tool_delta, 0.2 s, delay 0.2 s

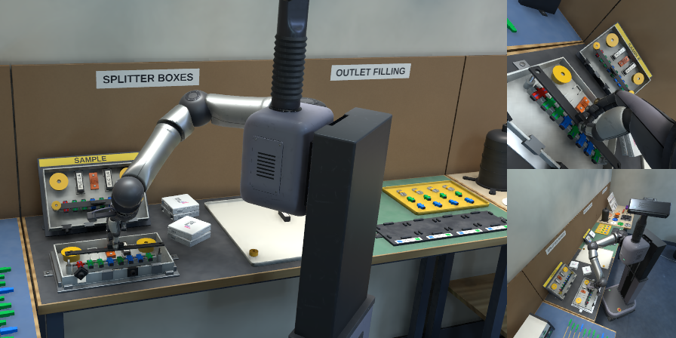R -293 780 1481, 0 100 0, -38 0 93, 3, tips 13 30 104, 20 46 105, 6 45 105, -8 36 47. Base. Camera 857, 2 36 93, 100 -6 0

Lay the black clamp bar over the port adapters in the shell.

R501501503498500499497t501512495i499494498m498494497r500500500 B500500500
